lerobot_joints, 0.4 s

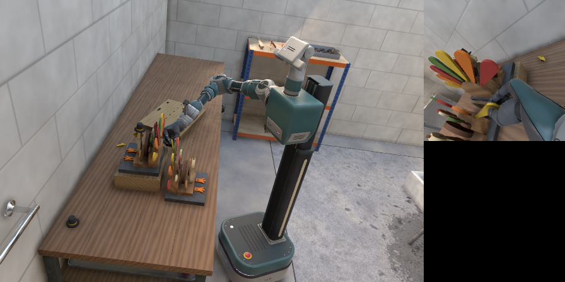R joints 50 67 -68 113 49 -11 110, 559 -104 118, 19 94 -27, 96 -24 -17, 1, tips 15 38 124, 23 53 126, 6 54 125, -10 43 56, -22 42 51. Torso joints 640. Base. Camera 947 1086 960, -37 -75 -54, -92 37 13
{"j1.pos": 49.8, "j2.pos": 67.0, "j3.pos": -68.0, "j4.pos": 112.8, "j5.pos": 48.8, "j6.pos": -10.9, "j7.pos": 110.3, "grip.pos": 1, "thumb_x.pos": 14.6, "thumb_y.pos": 37.8, "thumb_z.pos": 124.4, "index_x.pos": 23.4, "index_y.pos": 52.6, "index_z.pos": 126.0, "middle_x.pos": 5.7, "middle_y.pos": 54.3, "middle_z.pos": 124.6, "ring_x.pos": -10.3, "ring_y.pos": 43.1, "ring_z.pos": 56.1, "little_x.pos": -22.0, "little_y.pos": 42.1, "little_z.pos": 50.8, "t1.pos": 640.3, "forward.pos": 0.0, "left.pos": 0.0, "turn_left.pos": 0.0}

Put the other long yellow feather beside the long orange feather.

{"j1.pos": 37.6, "j2.pos": 64.9, "j3.pos": -55.3, "j4.pos": 115.6, "j5.pos": 33.1, "j6.pos": -16.3, "j7.pos": 120.2, "grip.pos": 0, "thumb_x.pos": 18.2, "thumb_y.pos": 58.9, "thumb_z.pos": 116.4, "index_x.pos": 20.4, "index_y.pos": 39.8, "index_z.pos": 120.8, "middle_x.pos": 5.3, "middle_y.pos": 45.9, "middle_z.pos": 120.4, "ring_x.pos": -10.6, "ring_y.pos": 42.6, "ring_z.pos": 55.9, "little_x.pos": -21.3, "little_y.pos": 41.3, "little_z.pos": 51.5, "t1.pos": 640.0, "forward.pos": 0.0, "left.pos": 0.0, "turn_left.pos": 0.0}
